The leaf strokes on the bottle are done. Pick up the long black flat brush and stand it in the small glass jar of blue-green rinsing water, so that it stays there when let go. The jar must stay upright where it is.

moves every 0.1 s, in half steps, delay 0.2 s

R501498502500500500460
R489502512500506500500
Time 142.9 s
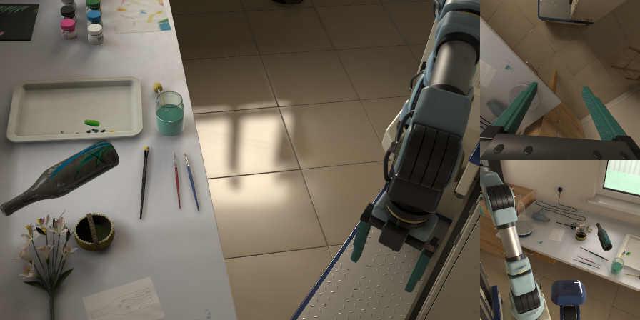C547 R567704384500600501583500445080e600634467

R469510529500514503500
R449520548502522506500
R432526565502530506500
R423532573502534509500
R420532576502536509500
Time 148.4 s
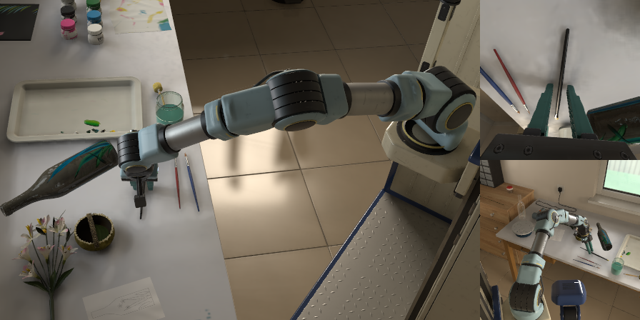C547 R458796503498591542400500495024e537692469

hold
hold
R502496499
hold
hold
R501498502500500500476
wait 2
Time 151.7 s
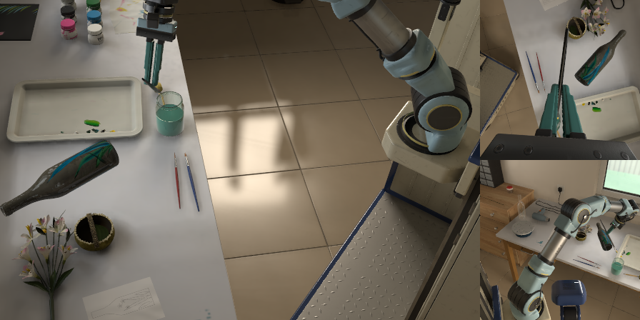C547 R463735526490592463401496516006e551652520

R510478531483504501500
R515474548473506502500
R517484557466506503500
R517508564464506504500
R514536556470506505500
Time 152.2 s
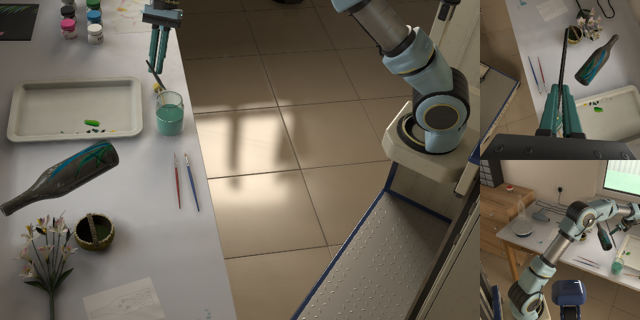C547 R465730534488585449402498520006e552652527

R511568543483504501500
R509590529
R506592519
R504580517
R504564515
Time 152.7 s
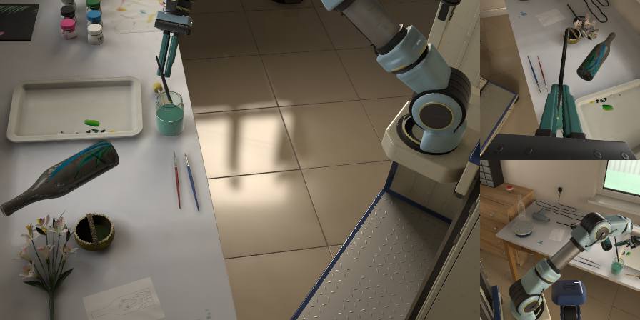C547 R468746545485574435403500523006e549661543

R505552512
R504538507
R502526506
R503512503
R501502502
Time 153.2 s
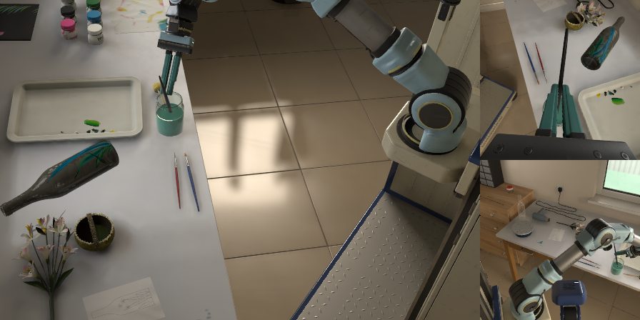C547 R469761549485575435403500523006e545669547

hold
hold
R502498499500500500534
hold
hold
hold
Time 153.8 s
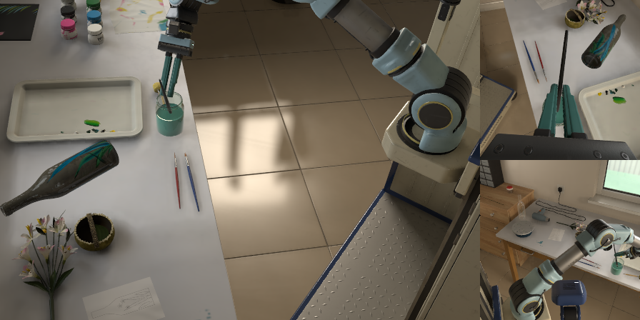C547 R469763549485575435403500524013e544670547

hold
hold
R503494503
R504480515
R506460526
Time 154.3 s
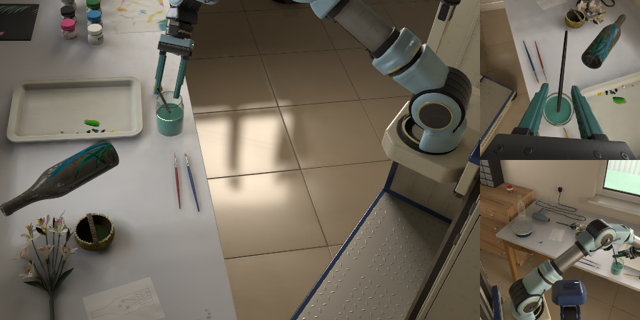C547 R469763549485575435403500524040e544670547

R509434535
R510416536
R512406532
R508406525
R504420517
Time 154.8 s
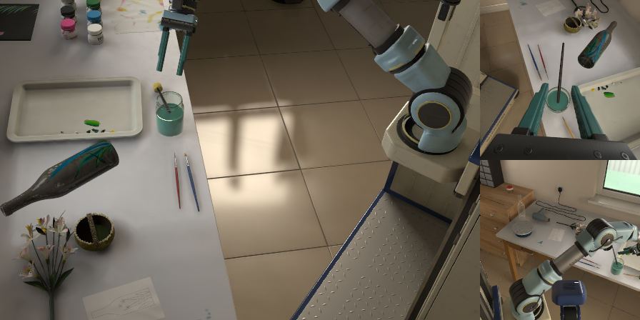C547 R471747557484575436403500524040e548666549

R503442510
R504470505
hold
hold
hold
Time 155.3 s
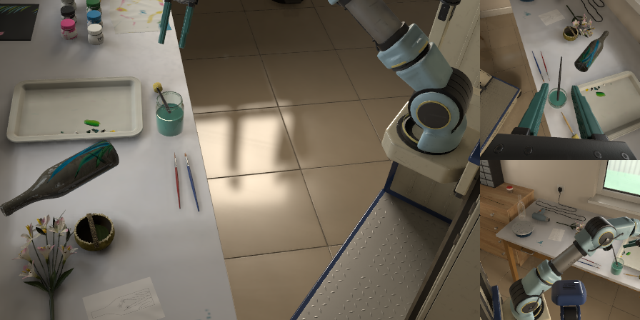C547 R472732560484575435403500524040e552662550

hold
hold
hold
hold
hold
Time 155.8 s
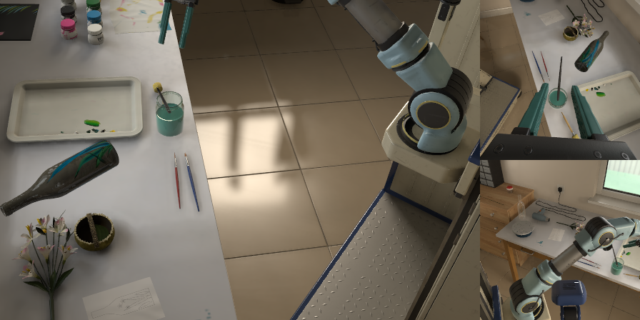C547 R472732560484575435403500524040e552662550

hold
hold
hold
hold
hold
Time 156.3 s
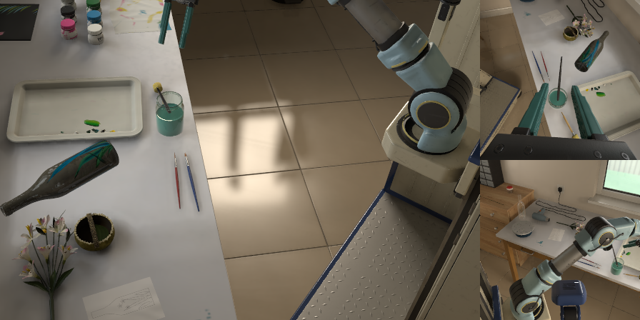C547 R472732560484575435403500524040e552662550

done
